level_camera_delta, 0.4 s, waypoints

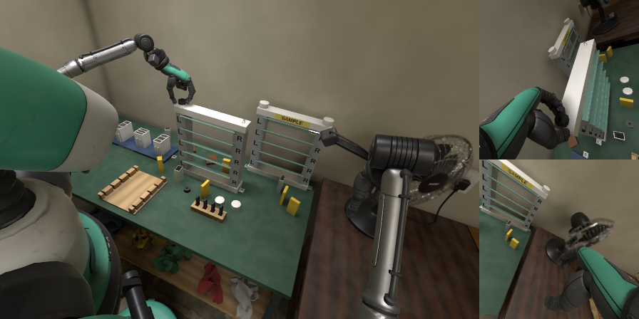R 300 360 339, 2 100 -1, 64 -1 77, 66, tips 15 6 125, 23 87 126, 6 87 126, -10 40 66, -21 39 60. L -185 378 821, 0 100 0, -94 1 -35, 32, tips 15 -21 124, 24 -67 125, 7 -69 125, -10 -41 58, -22 -41 52. Base. Camera 721, 6 62 78, 99 -10 0

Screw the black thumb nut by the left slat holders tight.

R501500500500500500499t500500500i500500500m500500500r500500499l500500500 L503501499499412500501t500500500i500496500m500498500r500501504l501501504 B500500500
